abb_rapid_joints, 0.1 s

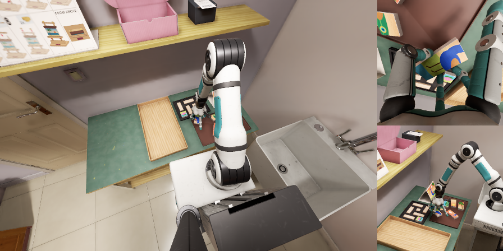R joints 8 42 116 0 17 -72, 532 -61 100, 8 -1 -100, 44 90 3, 56, tips 0 -36 147, 108 -36 133, 21 29 147, -21 29 147, -110 -36 132. Torso joints 809. Base. Camera 7 168 938, 48 -14 -87, -27 -96 0
MoveAbsJ [7.6,42.2,115.6,0.5,17.5,-71.7], vmax, fine, tool0;
g_MoveTo 55.8;
Set_thumb [0.0,-36.0,146.5];
Set_index [108.4,-35.8,133.2];
Set_middle [21.3,29.5,146.9];
Set_ring [-20.8,28.5,146.6];
Set_little [-109.7,-35.9,132.1];
Set_torso [808.7];
Set_base [0.0,0.0,0.0];

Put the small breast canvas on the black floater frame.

MoveAbsJ [6.9,42.9,114.1,0.8,15.9,-51.8], vmax, fine, tool0;
g_MoveTo 41.1;
Set_thumb [0.0,-33.7,145.9];
Set_index [108.8,-36.1,132.9];
Set_middle [20.4,28.0,146.6];
Set_ring [-19.8,26.4,146.1];
Set_little [-110.2,-36.2,131.6];
Set_base [-0.1,-0.2,0.0];
